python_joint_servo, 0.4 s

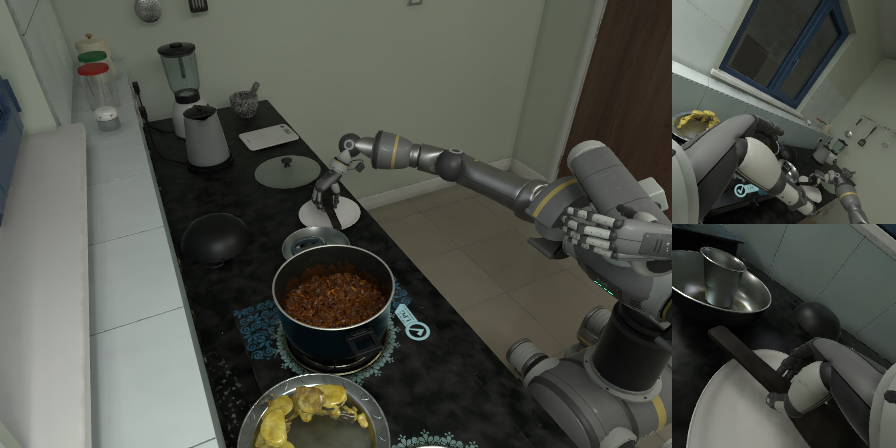R joints 108 82 -61 46 111 -71 -37, 625 -688 59, 0 17 -98, 100 -2 0, 25, tips 14 20 104, 18 57 105, 3 59 105, -11 59 102, -23 56 92. L joints 122 43 -15 134 -88 71 -65, 472 50 451, -14 -97 -19, -98 17 -10, 81, tips 13 10 103, 18 -89 104, 3 -89 105, -11 -90 102, -24 -88 86. Torso joints 100. Camera 1073 434 877, -31 -74 -59, -91 41 -3
right.servo_j([1.891, 1.432, -1.069, 0.802, 1.937, -1.235, -0.640])
right.gripper.move(0.025)
right.move_thumb(0.014, 0.020, 0.104)
right.move_index(0.018, 0.057, 0.105)
right.move_middle(0.003, 0.059, 0.105)
right.move_ring(-0.011, 0.059, 0.102)
right.move_little(-0.023, 0.056, 0.092)
left.servo_j([2.130, 0.749, -0.267, 2.340, -1.539, 1.247, -1.129])
left.gripper.move(0.081)
left.move_thumb(0.013, 0.010, 0.103)
left.move_index(0.018, -0.089, 0.104)
left.move_middle(0.003, -0.089, 0.105)
left.move_ring(-0.011, -0.090, 0.102)
left.move_little(-0.024, -0.088, 0.086)
torso.move(0.100)

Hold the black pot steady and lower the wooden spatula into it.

right.servo_j([2.167, 1.441, -1.113, 0.942, 1.728, -1.356, -0.370])
right.gripper.move(0.010)
right.move_thumb(0.012, 0.042, 0.097)
right.move_index(0.017, 0.046, 0.102)
right.move_middle(0.003, 0.052, 0.103)
right.move_ring(-0.010, 0.055, 0.101)
right.move_little(-0.023, 0.055, 0.092)
left.servo_j([2.131, 0.750, -0.266, 2.340, -1.538, 1.247, -1.129])
